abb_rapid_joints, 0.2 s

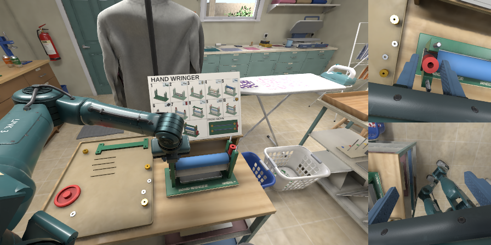R joints 119 72 -91 122 -68 107 -83, 337 -300 355, 0 0 -100, -69 -72 0, 110. L joints 89 49 -100 125 63 -89 -70, 420 203 164, 32 19 -93, 51 -86 0, 37. Torso joints 436. Base. Head 21 36. Camera 111 32 579, 75 29 -59, 36 -93 0
T_ROB_R: MoveAbsJ [119.2,71.7,-91.5,121.7,-67.7,107.1,-82.8], vmax, fine, tool0;
T_ROB_R: g_MoveTo 110.0;
T_ROB_L: MoveAbsJ [88.6,48.6,-99.7,125.4,62.5,-88.9,-70.2], vmax, fine, tool0;
T_ROB_L: g_MoveTo 36.7;
Set_torso [436.4];
Set_base [0.0,0.0,0.0];
Set_head [21.4,36.5];

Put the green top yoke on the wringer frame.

T_ROB_R: MoveAbsJ [119.2,71.7,-91.5,121.8,-67.7,107.1,-82.8], vmax, fine, tool0;
T_ROB_L: MoveAbsJ [90.8,49.1,-97.8,126.1,65.6,-90.8,-71.0], vmax, fine, tool0;
Set_base [0.0,-0.3,0.0];
